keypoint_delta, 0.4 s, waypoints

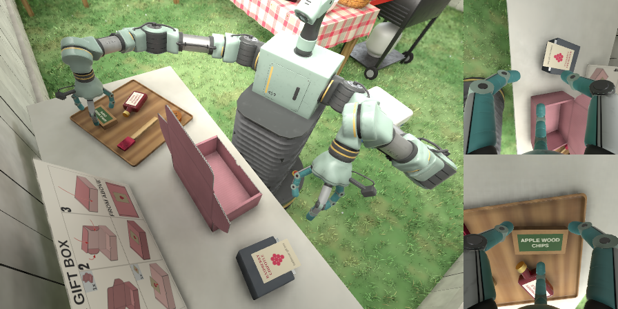R -444 699 669, -9 100 -5, -30 2 95, 99, tips 0 -58 147, 50 29 146, -50 29 146. L 259 559 262, -20 90 -39, -33 -44 -84, 76, tips 0 46 146, 40 -23 146, -40 -23 146. Base. Camera 1534, 8 81 58, 100 -10 0

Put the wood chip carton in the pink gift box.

R498530500502501496500500505t500500500i500500500m500500500 L501500500497498496500502503t500500500i501500500m500500500 B500501499
